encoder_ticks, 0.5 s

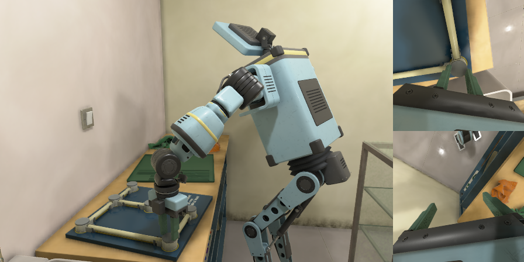R joints 108 73 -63 140 104 -104 84, 323 -299 1006, 0 0 -100, 27 96 0, 110. L joints 96 121 -119 74 -62 50 -151, 13 777 785, -1 0 -100, -100 2 1, 34. Torso joints 406. Base. Camera -507 1275 1249, 62 -75 -23, -77 -64 -2
3281,2879,1334,3644,3226,861,3001,110,3135,3428,699,2895,1344,2622,326,34,406,0,0,2048

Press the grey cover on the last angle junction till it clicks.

3282,2876,1334,3644,3227,860,3005,110,3153,3414,671,2880,1352,2611,319,18,406,0,0,2048
